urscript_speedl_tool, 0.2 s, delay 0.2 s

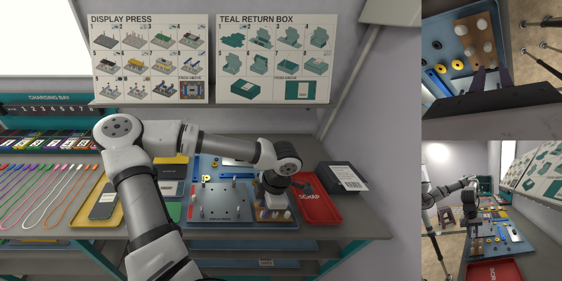R 170 502 287, -2 100 -1, 0 -1 -100, 29. Base. Head 0 38. Camera 562, 0 62 79, 100 0 0

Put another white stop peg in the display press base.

speedl(in_tool([0.002, -0.001, 0.033, 0.00, 0.00, 0.00]), a=5)
rq_move(240)
set_base([0.000, 0.000, 0.00])
set_head([0.00, 0.00])
